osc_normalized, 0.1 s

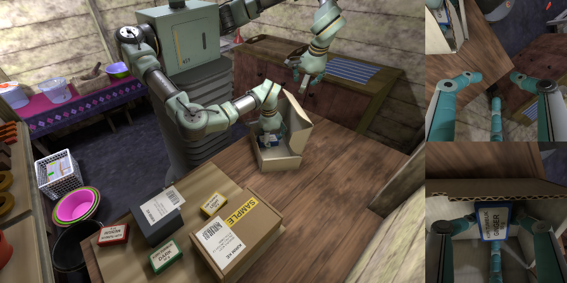R 448 117 848, 6 21 -98, -42 89 16, 52, tips 0 -40 146, 28 15 146, -27 15 146. L 439 286 1035, -22 22 -95, -97 6 24, 57, tips 0 37 147, 31 -18 146, -32 -18 146. Base. Camera 809 -439 1435, -60 42 -68, 62 78 -6

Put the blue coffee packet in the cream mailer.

[0.000, 0.000, 0.000, 0.000, 0.000, 0.000, 0.21, 0.000, -0.010, 0.000, 0.009, 0.005, 0.001, -0.008, 0.007, 0.000, 0.000, 0.000, 0.000, 0.000, 0.000, 0.000, 0.19, 0.000, 0.000, 0.000, 0.000, 0.000, 0.000, 0.000, 0.000, 0.000, 0.000, 0.000, 0.000]
